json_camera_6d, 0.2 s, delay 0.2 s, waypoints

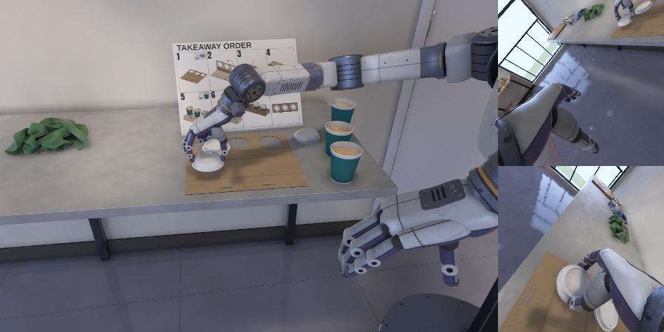R -111 -26 920, -1 85 53, -100 -1 0, 67, tips 15 6 125, 23 87 126, 7 89 125, -10 41 57, -22 41 52. L 184 122 425, -1 85 52, 96 16 -25, 96, tips 15 12 123, 21 -106 124, 4 -106 125, -13 -107 122, -28 -104 102. Base. Camera 1279, 0 -85 -52
{"right": {"position": [-0.111, -0.026, 0.920], "rotation": [-0.005, 0.526, -0.850, -1.000, -0.011, 0.000], "gripper": 0.067, "thumb": [0.015, 0.006, 0.125], "index": [0.023, 0.087, 0.126], "middle": [0.007, 0.089, 0.125], "ring": [-0.010, 0.041, 0.057], "little": [-0.022, 0.041, 0.052]}, "left": {"position": [0.184, 0.122, 0.425], "rotation": [0.296, -0.500, 0.814, 0.955, 0.161, -0.249], "gripper": 0.096, "thumb": [0.015, 0.012, 0.123], "index": [0.021, -0.106, 0.124], "middle": [0.004, -0.106, 0.125], "ring": [-0.013, -0.107, 0.122], "little": [-0.028, -0.104, 0.102]}, "base": [0.000, 0.000, 0.000]}

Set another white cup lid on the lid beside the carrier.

{"right": {"position": [-0.051, -0.047, 0.954], "rotation": [-0.029, 0.524, -0.851, -1.000, -0.016, 0.025], "gripper": 0.053, "thumb": [0.015, 0.021, 0.124], "index": [0.024, 0.080, 0.126], "middle": [0.006, 0.079, 0.124], "ring": [-0.010, 0.042, 0.056], "little": [-0.022, 0.042, 0.051]}, "left": {"position": [0.183, 0.123, 0.425], "rotation": [0.292, -0.503, 0.813, 0.956, 0.153, -0.248], "gripper": 0.096, "thumb": [0.015, 0.012, 0.123], "index": [0.021, -0.106, 0.124], "middle": [0.004, -0.106, 0.125], "ring": [-0.013, -0.107, 0.122], "little": [-0.028, -0.104, 0.102]}, "base": [0.000, 0.000, 0.000]}
